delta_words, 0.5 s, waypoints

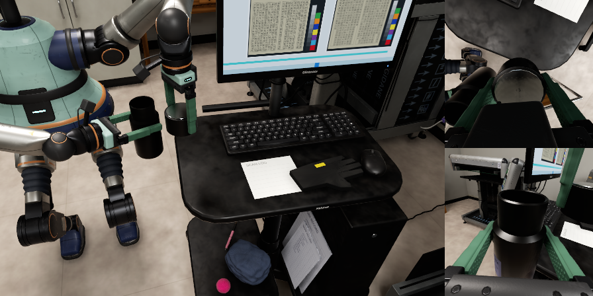R -191 530 737, 75 14 65, 66 1 -75, 75. L -94 483 674, 1 100 0, 62 0 -79, 75. Camera 1409, 1 65 76, 100 -1 0

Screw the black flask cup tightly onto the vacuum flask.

R up 1 tipaway 0 close 10 L left 79 up 64 away 40 tipaway 0 close 10
